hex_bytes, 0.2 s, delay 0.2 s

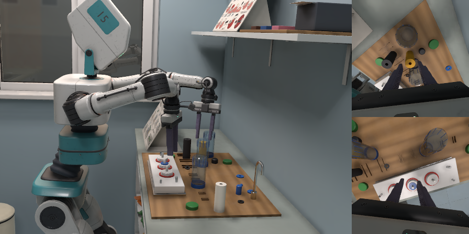R 8 492 1559, 5 100 1, -33 3 -94, 44. L 156 484 1779, -6 98 -16, 94 0 -34, 52. Base. Camera 619, 1 22 98, 100 -5 0

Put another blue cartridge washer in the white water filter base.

A467218A58558EC709A1C800800800800800800987800800800
